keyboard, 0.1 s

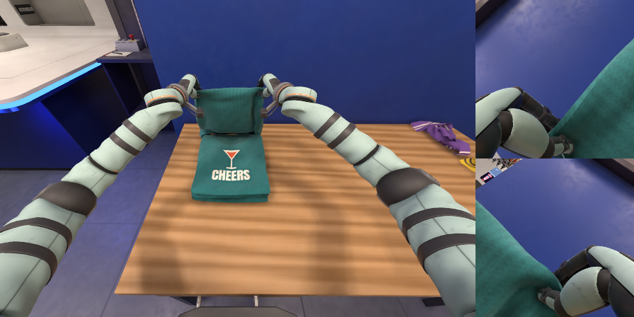R 81 246 582, -24 67 71, -21 -74 63, 0, tips 19 35 103, 18 48 106, 6 46 104. L -140 247 582, 12 67 74, -11 75 -66, 1, tips 14 -27 105, 18 -42 105, 3 -40 106. Base. Head 0 36. Camera 1349, 0 70 71, 100 0 0

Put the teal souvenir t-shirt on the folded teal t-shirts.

R> f5 s6 L> f6 s6 x1
